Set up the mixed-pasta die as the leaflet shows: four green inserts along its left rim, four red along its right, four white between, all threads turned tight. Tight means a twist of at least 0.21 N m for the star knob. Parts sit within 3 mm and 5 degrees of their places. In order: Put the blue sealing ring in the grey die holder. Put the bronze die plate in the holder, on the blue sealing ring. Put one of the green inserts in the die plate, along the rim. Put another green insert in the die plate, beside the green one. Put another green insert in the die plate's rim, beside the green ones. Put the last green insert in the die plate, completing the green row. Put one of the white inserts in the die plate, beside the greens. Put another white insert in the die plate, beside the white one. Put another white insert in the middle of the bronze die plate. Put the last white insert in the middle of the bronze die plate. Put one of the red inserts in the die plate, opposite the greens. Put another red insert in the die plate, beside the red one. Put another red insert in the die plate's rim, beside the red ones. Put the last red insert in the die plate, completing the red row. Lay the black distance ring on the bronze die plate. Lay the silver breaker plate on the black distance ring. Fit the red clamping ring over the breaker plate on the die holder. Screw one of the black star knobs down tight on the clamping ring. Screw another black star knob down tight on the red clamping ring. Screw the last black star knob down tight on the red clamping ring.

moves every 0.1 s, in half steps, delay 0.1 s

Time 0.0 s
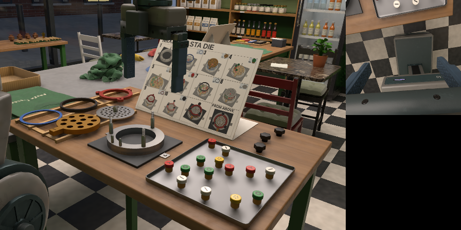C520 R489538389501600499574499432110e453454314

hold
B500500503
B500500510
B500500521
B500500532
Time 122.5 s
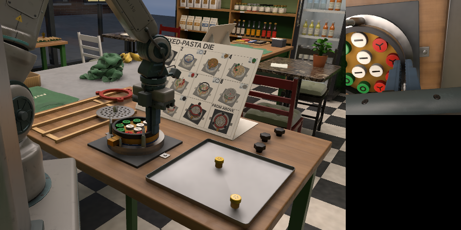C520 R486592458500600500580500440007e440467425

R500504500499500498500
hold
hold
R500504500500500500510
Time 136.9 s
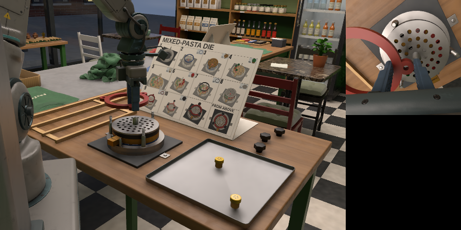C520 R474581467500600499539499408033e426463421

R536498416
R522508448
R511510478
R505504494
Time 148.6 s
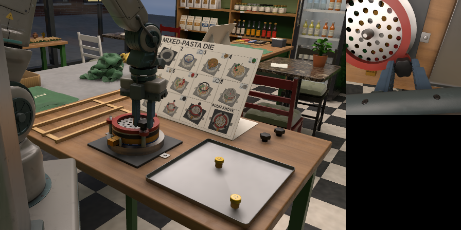C520 R481585450500600500582500443028e436461412

R497502500501620502500
R497502500500620500500
R497502500500620500500
R497502500503620500500
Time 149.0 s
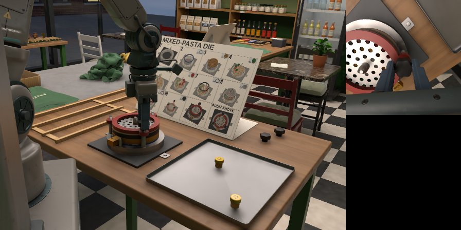C520 R481585450500600499507499400028e433462415

R498500501502620499500
R498500501502622499500e472508527
R498498501502622499500
R500496500502620499500
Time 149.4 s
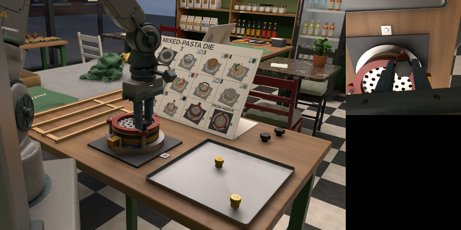C520 R480585450500600499426499433028e427463420

R501494502502618499500
R501492502502618499500
R501490502502616499500
R501490502502600499500
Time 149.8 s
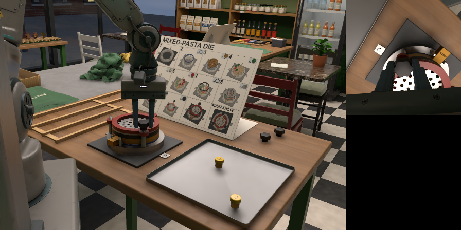C520 R480585450499600499401499515028e421467427

R501490502503578498500
R502490503500544497500
hold
hold
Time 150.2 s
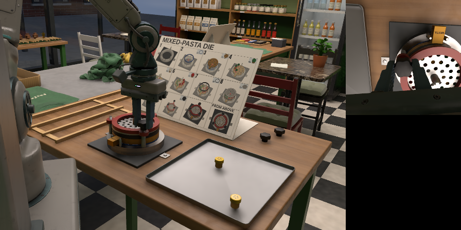C520 R480585450499600499414500550028e417469431

hold
R501490502502498499513
hold
R500494500
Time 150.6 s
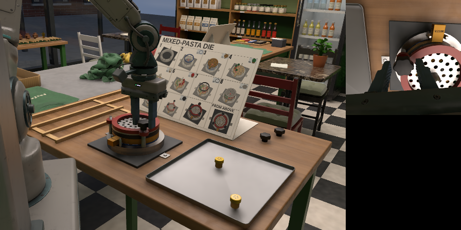C520 R480584450500600500413500550041e417468430

hold
R500504500500474500500
R499506498500426500500
R499504496499392498500
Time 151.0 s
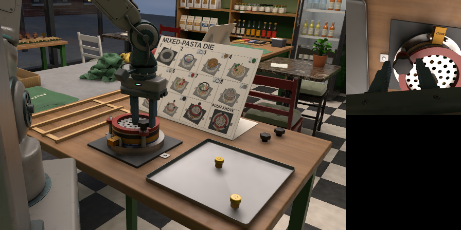C520 R480584450500600500404500526041e420467428

R500502497497382500500
R500500500498382501500
R500500500500382500500
R500500500500382500500
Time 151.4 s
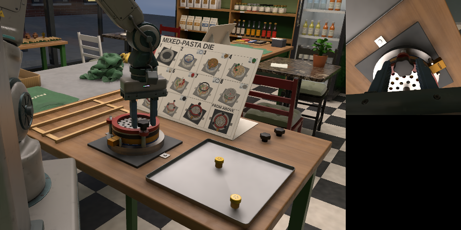C520 R481585450500600500419500442041e427463421

R497500500500382500500
R498500501498380501500
R500500500498380501500
R500500500500382500500
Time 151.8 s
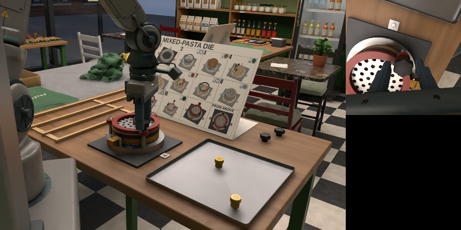C520 R480585450500600500496500400041e432462416

R500500500500382500500
R499500498500382500500
R500500500500382500500
R500500500500382500500
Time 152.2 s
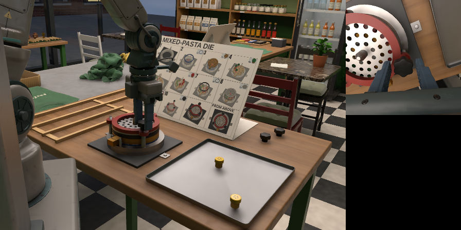C520 R480585450500600500575500434041e436461412

R500500500500382500500
R500500500500380500500
R500500500500380500500
R500500500500382500500
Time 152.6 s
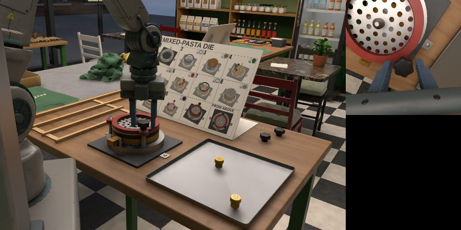C520 R480585450500600500598500518041e439460409

R500500500500382500500
R500500500500380500500
R500500500500380500500
R500500500502390499500
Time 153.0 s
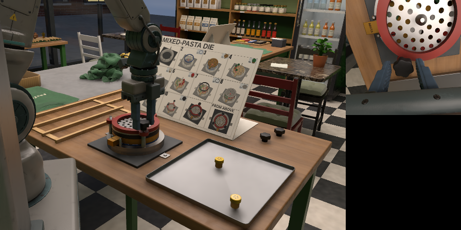C520 R480585450500600500548500588041e442460407

R499500498502406499500
R499500498500434500460
R500500500500470500500
hold
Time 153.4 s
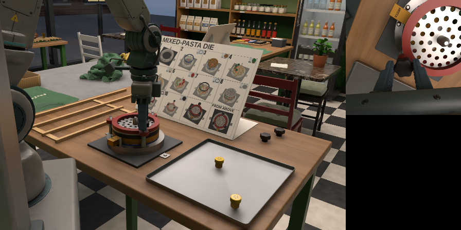C520 R481585450500600500500500600028e444460405

hold
R500500500500528500500
R500500500500574500500
R500500500500608500500
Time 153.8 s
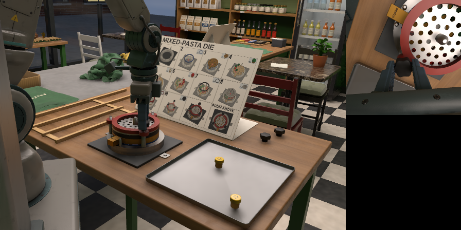C520 R481585450500600500525500597028e443460406

R500500500500618500500
R500500500500620500500
R499500498500620500500
R499500498500618500500
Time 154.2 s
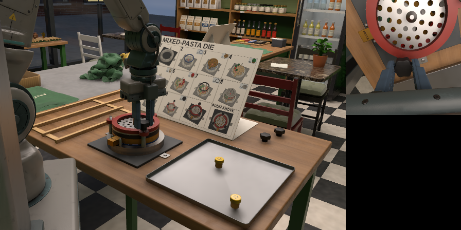C520 R481585450500600500591500541028e440460408

R499500498501618502500
R499500498501620502500
R499500498500620500500
R499500498501618502500
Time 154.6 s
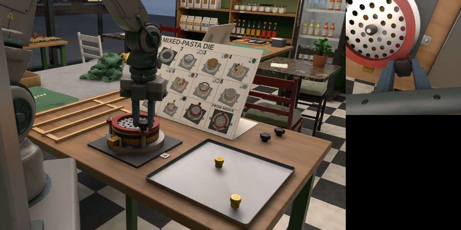C520 R481585450501600500589499454028e437461411

R499500498501618502500
R499498498500620500500
R499498498501620502500
R500498500503618500500
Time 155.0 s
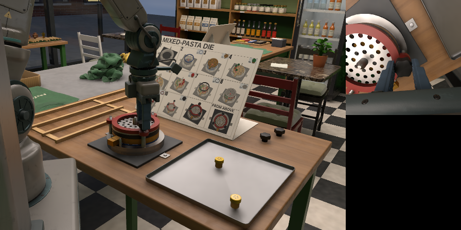C520 R481585450500600500520500402028e434461415

R500498500502618499500
R500498500502620499500
R500498500502620499500
R500498500502618499500e470510526
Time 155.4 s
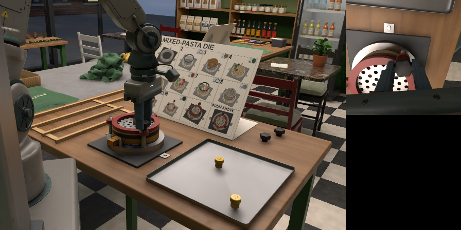C520 R480585450500600499436499423028e429463419

R500498500502618499500
R500498500502618499500
R500498500502618499500
R501498502502610499500
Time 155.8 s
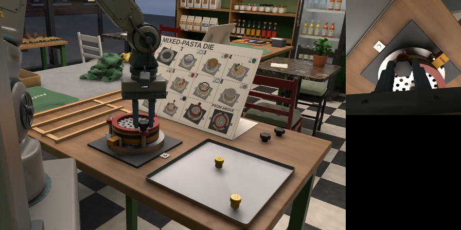C520 R480585450499600500400499502028e422466426

R501498502502594499500
R501496502500566497500
R501496502500530497500
hold
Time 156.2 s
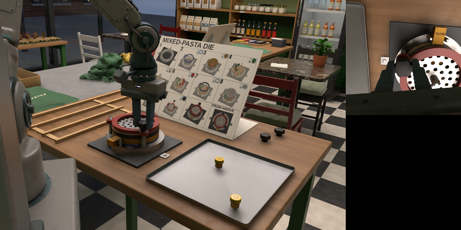C520 R480585450499600500413500550028e417469431

R501496502502500499500
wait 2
R501496502502498499513
hold
R500498500
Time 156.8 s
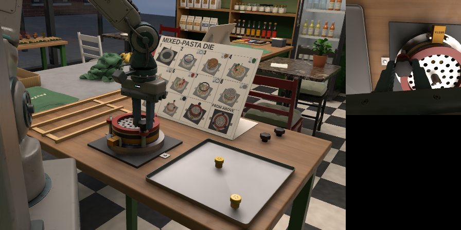C520 R480585450500600500413500550041e417469431

R499502498500500500500
R499502498500474500500
R500500500500426500500
R502500499499392498500
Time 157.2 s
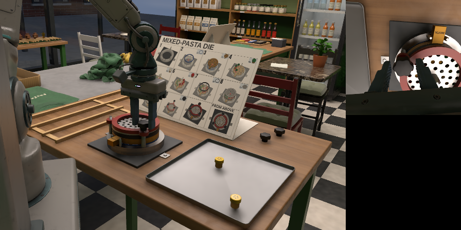C520 R480585450500600500407500536041e420467428

R502500499499382498500
R497500500498382501500
R500500500498382501500
R500500500500382500500
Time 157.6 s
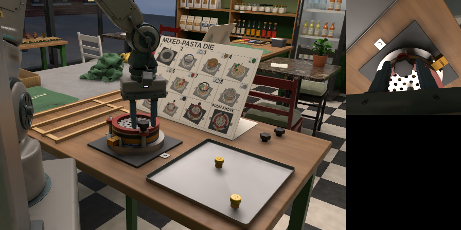C520 R480585450500600500413500451041e427463421

R500500500500380500500
R499500498500380500500
R500500500500382500500
R500500500497382500500
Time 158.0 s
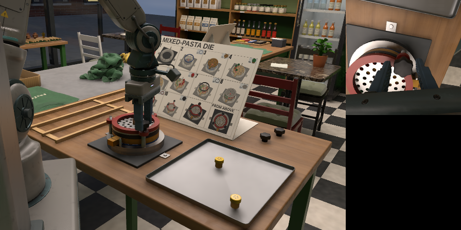C520 R480585450500600500484500401041e432462416

R500498500499382498500
R500500500500382500500
R499500498498382501500
R500500500498380501500
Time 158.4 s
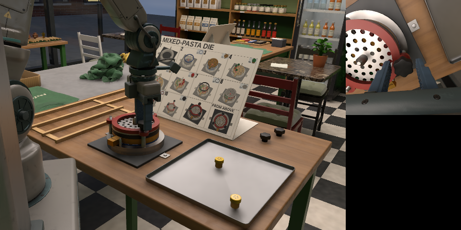C520 R480585450500600500567500426041e436461412

R498500501500380500500
R500500500500382500500
R500500500500382500500
R500500500500382500500
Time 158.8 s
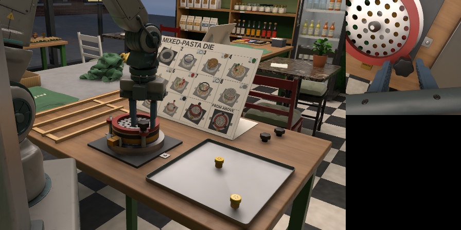C520 R480585450500600500600500506041e440460409

R499500498500382500500
R500500500500380500500
R500500500500380500500
R500500500500390500500
